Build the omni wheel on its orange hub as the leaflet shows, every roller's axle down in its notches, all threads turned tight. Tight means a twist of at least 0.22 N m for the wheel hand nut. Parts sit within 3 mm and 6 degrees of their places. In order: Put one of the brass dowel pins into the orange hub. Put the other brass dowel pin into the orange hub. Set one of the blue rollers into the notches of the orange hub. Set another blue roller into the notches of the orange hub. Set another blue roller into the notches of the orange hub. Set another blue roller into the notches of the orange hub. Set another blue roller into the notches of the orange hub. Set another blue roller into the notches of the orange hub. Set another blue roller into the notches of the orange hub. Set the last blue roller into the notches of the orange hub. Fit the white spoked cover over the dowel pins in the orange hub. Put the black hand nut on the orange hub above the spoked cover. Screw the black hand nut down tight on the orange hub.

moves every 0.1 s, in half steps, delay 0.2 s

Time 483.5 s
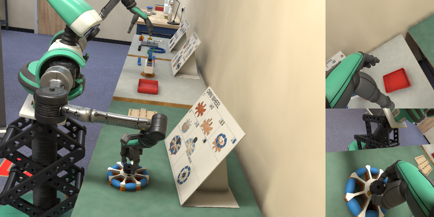C522 R491653487500600500438500579019t515522624i515570626m507543574r490540565l479539559e429602479 L476578704501600500402501480096t515512623i521394624m504394625r487393622l472396602e403590732

R500508500500580500500t503529491m500500497r500500497l501500497e443504493
R500508500500600500500i504472490m500500497e421506495
R500510500500608500500m500500497r500500497l500500498e408506499
R500510500502610499500
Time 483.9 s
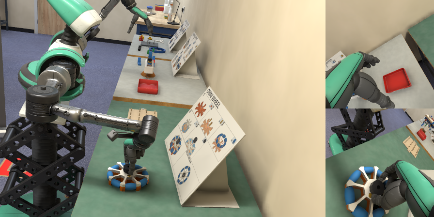C522 R491654487500600499475501597019t515523624i516569625m507543570r490540561l479539555e423601478 L476578704501600500402501480096t515512623i521394624m504394625r487393622l472396602e403590732

R500510500502610499500m500500497r500501497l500501498
R500510500502608499500
R500510500500608500500t505529491m500500497l500501498
R500510500500608500500e419474525
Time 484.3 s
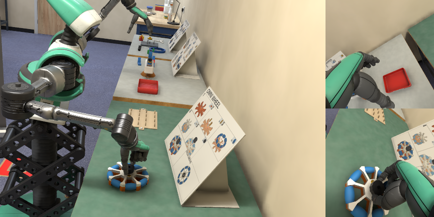C522 R492654487500600499548501588019t513523624i516569625m507543566r490540558l479540553e404602479 L476578704501600500402501480096t515512623i521394624m504394625r487393622l472396602e403590732

R498510501500608500500t506529491m500501498r500501499l500501499e433460527
R498510501502602499500e454446525
R499510503502592499500e477438521
R499510503500584500500m500501499r499502499e489446514
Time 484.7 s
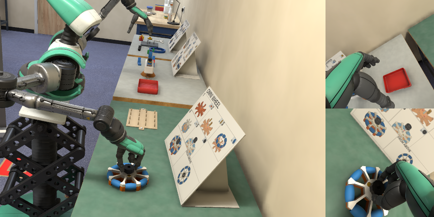C522 R492654487499600499594501533019t514523624i516569625m507544563r490541557l478541551e389596484 L476578704501600500402501480096t515512623i521394624m504394625r487393622l472396602e402590732

R499512503500582500500e501472506
R499512503500584500500e512494496
R499512503500590500500e527510487
R499512503500598500500e547516477
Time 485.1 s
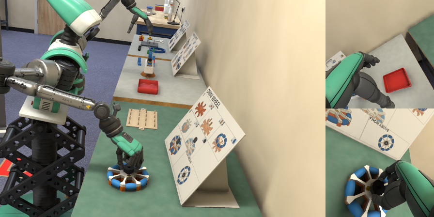C522 R492654487500600500597500475019t514523624i516569625m507545562r490543556l478541551e385586487 L476578704501600500402501480096t515512623i521394624m504394625r487393622l472396602e402590732

R499510503498606501500t507528491e574520470
R498510501499608503500e596524468
R501510502499590503500
R501510502498552501500
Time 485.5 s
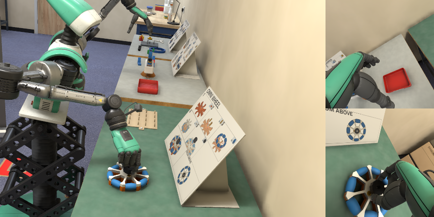C522 R491654487500600500560500420019t515523624i516569625m507545562r490543556l478541551e393589483 L476578704501600500402501480096t515512623i521394624m504394625r487393622l472396602e402590732

hold
R501510502501502502500
R501510502
hold
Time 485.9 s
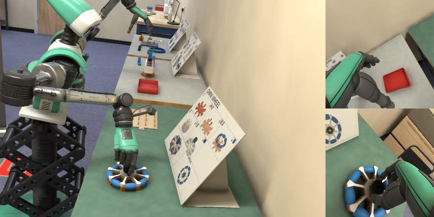C522 R491654487501600499531499405019t516523624i516569625m507545562r490543556l478541551e404592480 L476578704501600500402501480096t515512623i521394624m504394625r487393622l472396602e402590732

Rt504523493i502477493
R501506502501496502500t501509498i500491498
R503504501501492502500t500499500i501500500
R503500501500480500500i502501500
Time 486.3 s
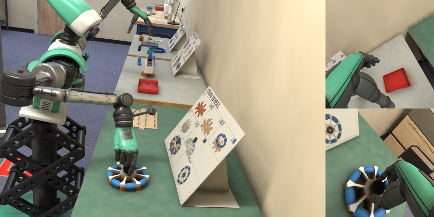C522 R491654487500600500531500405019t516523624i515569625m507545562r490543556l478541551e404592480 L476578704501600500402501480096t515512623i521394624m504394625r487393622l472396602e402590732

R503498501500466500500t500498500i502501500
R500496500500434500500t500498500i500502500
R498496501500404500500t500495500i500504500m500500501r500500501l500500501e418486528
R498498501500394500500t499496500i499504500m500499505r500498504l500500503
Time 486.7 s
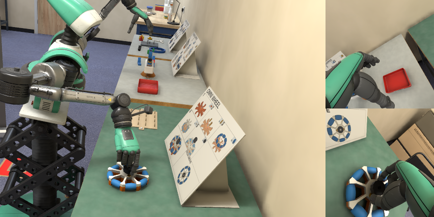C522 R492654487499600500548500412023t516521624i516572625m507545562r490543556l478541551e401591481 L476578704501600500402501480096t515512623i521394624m504394625r487393622l472396602e402590732

R499498503502402499500t499498500m500498507r500499503l500499503e450458529
R500500500502410499500m500498508r500498506l501498505e477442525
R502498499501416497500m500500506l500499503
R503498496501420497500m500500504r500500504l500500503
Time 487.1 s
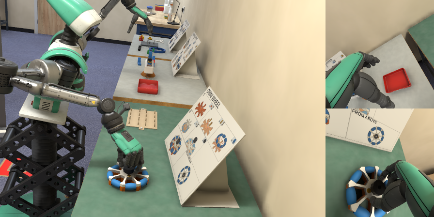C522 R491654487498600500593502462028t516517624i515576625m507543568r490541559l478541554e388586486 L476578704501600500402501480096t515512623i521394624m504394625r487393622l472396602e402590732

R501498497502420499500m500500503r500500502l500500502
R500498500502414499500r500500502
R501500502504408498500r500500502l501500501
R500500500502398499500l501500501
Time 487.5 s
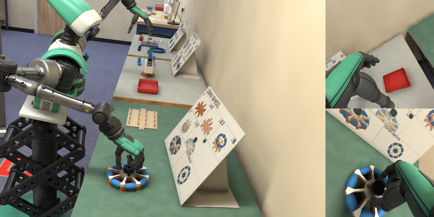C522 R492653487499600499599501517028t515517624i515576625m507543574r490540564l478540558e387584486 L476578704501600500402501480096t515512623i521394624m504394625r487393622l472396602e402590732

R500500500500388500500r500500501
R500500500500380500500l500499501
R500500500501378502500
R500500500501378502500
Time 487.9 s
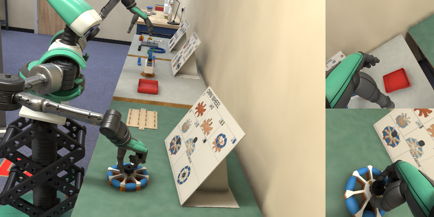C522 R492653487500600499563501578028t515517624i515576625m507543574r490540566l479540559e395596481 L476578704501600500402501480096t515512623i521394624m504394625r487393622l472396602e402590732

R500500500499378503500
R499500498498378501500
R499502498498380501500
R499502498499408503500
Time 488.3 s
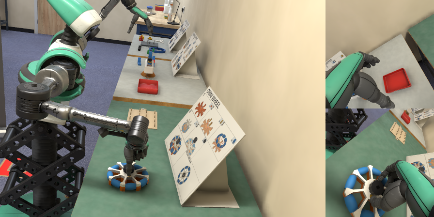C522 R492653487501600500485500599028t515517624i515576625m507543574r490540566l478539560e416600478 L476578704501600500402501480096t515512623i521394624m504394625r487393622l472396602e402590732

R497500499497452504500
R497500499
hold
hold
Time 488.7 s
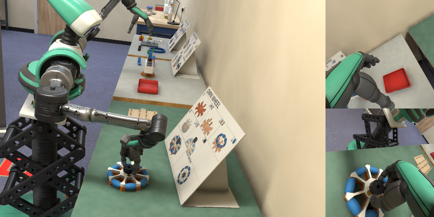C522 R492653487500600500438500578028t515517624i515576625m507543574r490540566l478539560e429601479 L476578704501600500402501480096t515512623i521394624m504394625r487393622l472396602e402590732

hold
Ri500499500
R499498498t500505500i500495500
hold
Ri500495500
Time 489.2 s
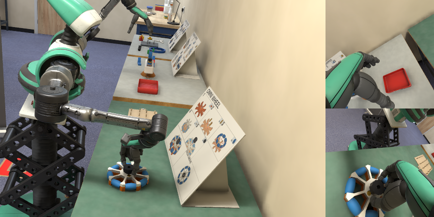C522 R492654487500600500438500578028t515517624i515576625m507543574r490540566l478539560e429601479 L476578704501600500402501480096t515512623i521394624m504394625r487393622l472396602e402590732

Rt500504500i500499500
R500500500500504500500
R500502500500508500500t499500500i500498500
R500506500500520500500t500509498i501487497m500500498r500500499l501500499
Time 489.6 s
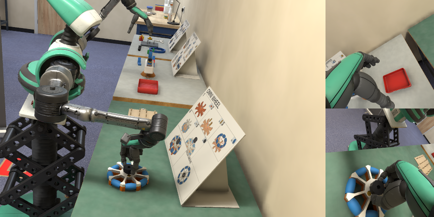C522 R491653487500600500438500578021t515522624i515572626m507543574r490540566l478539560e429601479 L476578704501600500402501480096t515512623i521394624m504394625r487393622l472396602e402590732

R500508500500538500500t502520495i503477494m500500497r500500497l501500497
R500508500500570500500t503528491i504471490m500500497e450500494
R502506499500600500500m500500497r500500497l501500497e428498494
R502508499500616500500m500500497r500500497l501501497
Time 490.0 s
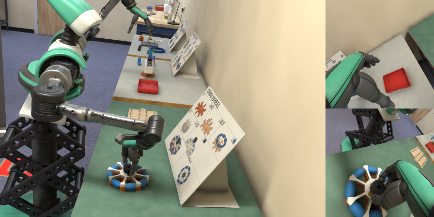C522 R491654487499600499454500589019t515523624i516570625m507543572r490540564l479539558e427600479 L476578704501600500402501480096t515512623i521394624m504394625r487393622l472396602e402590732

R500508500500614500500m500500497
R500508500502590499500m500500497r500500497l500500498
R500508500502562499500m500500497l500500498
R503508501500546500500t504528492m500500497r500501497l500500498e454502507
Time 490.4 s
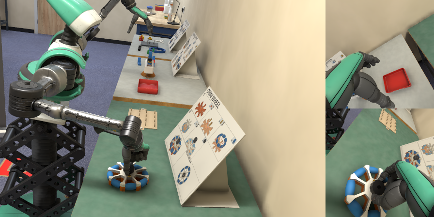C522 R491654487499600499526501596018t515523624i516569625m507543568r490540561l479540555e411599478 L476578704501600500402501480096t515512623i521394624m504394625r487393622l472396602e402590732

R503508501500540500500e465502506
R503508501500540500500m500501498r500501498l500501499
R500508500500544500500
R500510500500570500500
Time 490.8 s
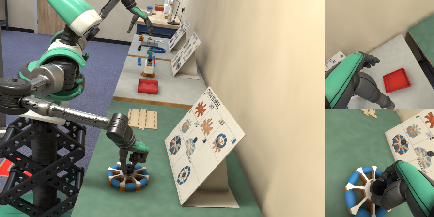C522 R492654487499600500556500583019t515523624i516569625m507543565r490541558l479540552e401598480 L476578704501600500402501480096t515512623i521394624m504394625r487393622l472396602e402590732

R500510500500596500500t504529491i503474491m500501498r500501499l500501499
R500508500500602500500
R500508500500592500500e468430525
R500510500500582500500r499501499e489426523
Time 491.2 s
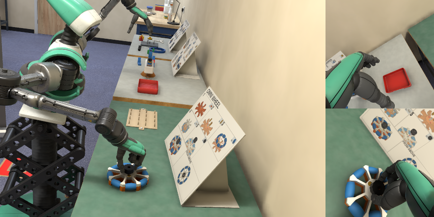C522 R492654487499600500590501544019t515522624i515569625m507545563r490542557l478541551e391593483 L476578704501600500402501480096t515512623i521394624m504394625r487393622l472396602e402590732

R500510500500576500500e504430521
R499510503500574500500e508454512
R499510503500574500500e512484501
R500510500498582501500e519506488
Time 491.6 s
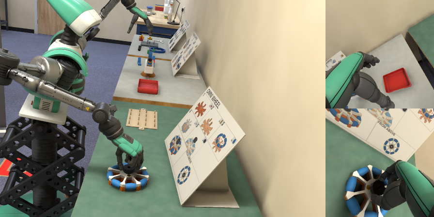C522 R492654487499600500600501490019t516523624i515569625m507545562r490542556l478541551e388579488 L476578704501600500402501480096t515512623i521394624m504394625r487393622l472396602e402590732

R500510500498594501500e537520479
R500510500498604501500e559528471
R500510500498612501500e585536464
R500508500498598501500
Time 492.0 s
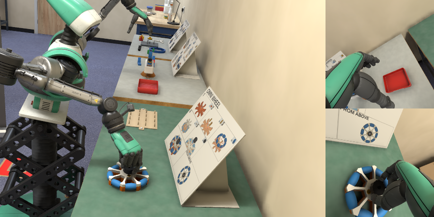C522 R492654487500600500577500437019t515523624i514569625m507545562r490542556l478541551e391579486 L476578704501600500402501480096t515512623i521394624m504394625r487393622l472396602e402590732

R500508500498558501500
hold
hold
hold
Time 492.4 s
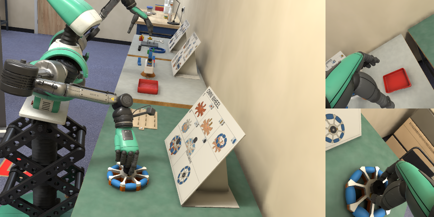C522 R492654487500600500534500406019t515523624i514569625m507545562r490542556l478541551e405584481 L476578704501600500402501480096t515512623i521394624m504394625r487393622l472396602e402590732

R500504500501496502500t502523494i504479494
R500502500501490502500t500509498i501492498
R500498500500478500500t500499500i500501500
R501496502500464500500t500499500
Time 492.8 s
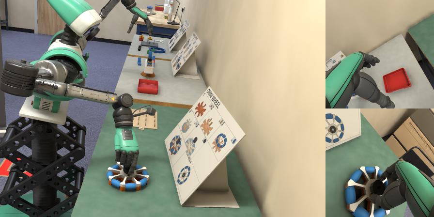C522 R492654487500600500535500406020t516523624i515569625m507545562r490542556l478541551e405584481 L476578704501600500402501480096t515512623i521394624m504394625r487393622l472396602e402590732

R501496502500434500500t500498500i500501500
R500498500500408500500t499498500i500501500
R498498501502400499500t499496500i500504500m500500501r500500501l500500501e432478529
R498498501502404499500m500499505r500500503l500500503
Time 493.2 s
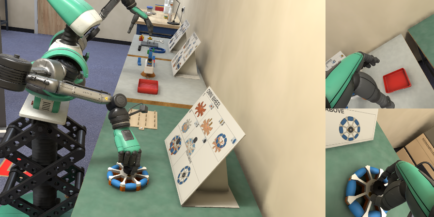C522 R492654487499600500564501423023t516520624i514572625m507545562r490542556l478541551e399581483 L476578704501600500402501480096t515512623i521394624m504394625r487393622l472396602e402590732

R502498499501412497500i501503500m500498507r500499503l500499503e476476519
R501500497501420497500m500498508r500498507l501498505
R501498497501426497500m500500506l500499503
R502498499502426499500m499501504r500500504l500500503
